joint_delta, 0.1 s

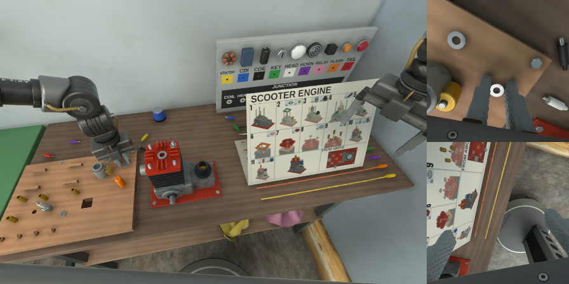R joints 140 46 -131 125 -70 25 -150, 428 -341 266, 0 0 -100, -76 -65 0, 110. L joints 96 43 -124 105 -60 -3 -2, 480 336 12, 0 0 -100, 47 -88 0, 18. Torso joints 743. Base. Camera 125 3 607, 61 3 -79, 5 -100 0

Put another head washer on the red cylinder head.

R501501500501500500500500 L538503520540461519565496 B500500500
